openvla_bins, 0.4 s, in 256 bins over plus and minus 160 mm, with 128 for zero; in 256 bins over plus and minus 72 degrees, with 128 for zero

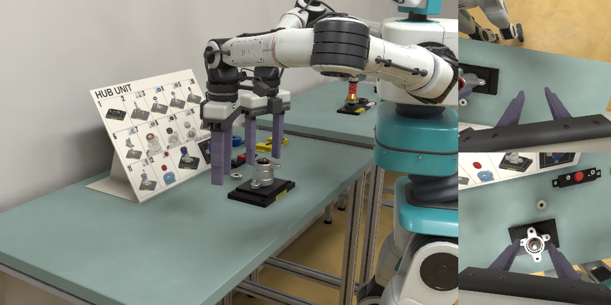R 88 10 1362, -1 95 32, 79 -19 59, 76. L -17 47 1152, -2 95 31, -25 30 -92, 54. Base. Camera 531, 2 -95 -31

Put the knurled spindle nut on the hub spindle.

122 86 153 128 128 128 151 133 124 177 128 124 127 108 128 128 128
